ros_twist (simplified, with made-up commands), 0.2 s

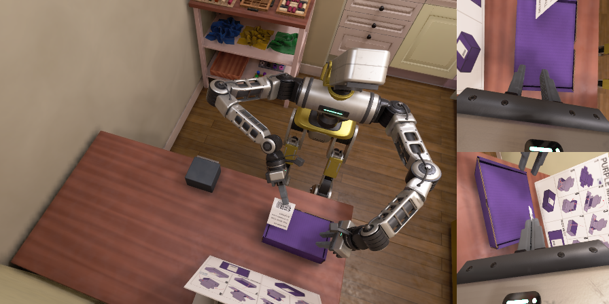R 515 -75 1049, 64 50 -59, 68 0 73, 0. L 588 83 997, 0 -53 -85, -98 15 -9, 28. Base. Camera 951 -96 2059, -47 -21 -86, -36 93 -3

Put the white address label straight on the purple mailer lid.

right_twist: {linear: {x: 0.077, y: 0.171, z: -0.023}, angular: {x: 0.00, y: 0.00, z: 0.00}}
right_gripper: {position: 0.000}
left_twist: {linear: {x: 0.000, y: 0.000, z: 0.000}, angular: {x: 0.00, y: 0.00, z: 0.00}}
left_gripper: {position: 0.028}
cmd_vel: {linear: {x: 0.000, y: 0.000}, angular: {z: 0.00}}
